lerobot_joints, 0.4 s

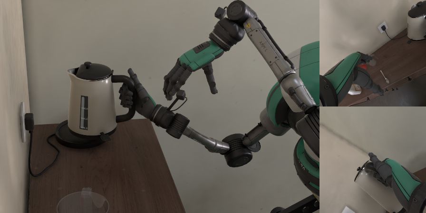R joints 43 24 -15 115 125 59 -31, 672 -307 213, 96 5 28, 0 -99 17, 0, tips 65 96 79, 20 39 70, 5 38 67, -10 34 61, -24 34 59. L joints 154 20 -82 79 95 -101 60, 523 15 355, 0 0 -100, -100 0 0, 96, tips 15 12 123, 21 -106 124, 4 -106 125, -13 -107 122, -28 -104 102. Torso joints 93. Camera 849 1132 893, -19 -87 -45, -98 20 4
{"right_j1.pos": 43.0, "right_j2.pos": 24.0, "right_j3.pos": -14.9, "right_j4.pos": 115.0, "right_j5.pos": 124.6, "right_j6.pos": 58.7, "right_j7.pos": -30.7, "right_grip.pos": 0, "right_thumb_x.pos": 65.4, "right_thumb_y.pos": 95.8, "right_thumb_z.pos": 79.3, "right_index_x.pos": 19.8, "right_index_y.pos": 39.3, "right_index_z.pos": 69.8, "right_middle_x.pos": 4.7, "right_middle_y.pos": 37.5, "right_middle_z.pos": 66.9, "right_ring_x.pos": -9.6, "right_ring_y.pos": 34.3, "right_ring_z.pos": 60.6, "right_little_x.pos": -24.4, "right_little_y.pos": 34.5, "right_little_z.pos": 59.3, "left_j1.pos": 154.5, "left_j2.pos": 20.3, "left_j3.pos": -82.3, "left_j4.pos": 79.5, "left_j5.pos": 94.9, "left_j6.pos": -101.3, "left_j7.pos": 60.2, "left_grip.pos": 100, "left_thumb_x.pos": 15.1, "left_thumb_y.pos": 12.0, "left_thumb_z.pos": 123.1, "left_index_x.pos": 21.1, "left_index_y.pos": -105.7, "left_index_z.pos": 124.2, "left_middle_x.pos": 4.0, "left_middle_y.pos": -106.2, "left_middle_z.pos": 125.3, "left_ring_x.pos": -12.5, "left_ring_y.pos": -106.9, "left_ring_z.pos": 121.5, "left_little_x.pos": -28.1, "left_little_y.pos": -104.4, "left_little_z.pos": 102.2, "t1.pos": 92.6}

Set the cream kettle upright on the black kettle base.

{"right_j1.pos": 43.4, "right_j2.pos": 28.4, "right_j3.pos": -10.1, "right_j4.pos": 106.0, "right_j5.pos": 124.5, "right_j6.pos": 50.3, "right_j7.pos": -22.4, "right_grip.pos": 0, "right_thumb_x.pos": 64.9, "right_thumb_y.pos": 96.0, "right_thumb_z.pos": 79.4, "right_index_x.pos": 19.2, "right_index_y.pos": 39.7, "right_index_z.pos": 61.2, "right_middle_x.pos": 4.5, "right_middle_y.pos": 44.3, "right_middle_z.pos": 67.1, "right_ring_x.pos": -9.9, "right_ring_y.pos": 37.7, "right_ring_z.pos": 56.4, "right_little_x.pos": -24.5, "right_little_y.pos": 36.6, "right_little_z.pos": 55.3, "left_j1.pos": 154.6, "left_j2.pos": 20.7, "left_j3.pos": -82.2, "left_j4.pos": 80.0, "left_j5.pos": 95.0, "left_j6.pos": -101.3, "left_j7.pos": 60.4, "left_grip.pos": 100, "left_thumb_x.pos": 15.1, "left_thumb_y.pos": 12.0, "left_thumb_z.pos": 123.1, "left_index_x.pos": 21.1, "left_index_y.pos": -105.7, "left_index_z.pos": 124.2, "left_middle_x.pos": 4.0, "left_middle_y.pos": -106.2, "left_middle_z.pos": 125.3, "left_ring_x.pos": -12.5, "left_ring_y.pos": -106.9, "left_ring_z.pos": 121.5, "left_little_x.pos": -28.1, "left_little_y.pos": -104.4, "left_little_z.pos": 102.2, "t1.pos": 93.1}
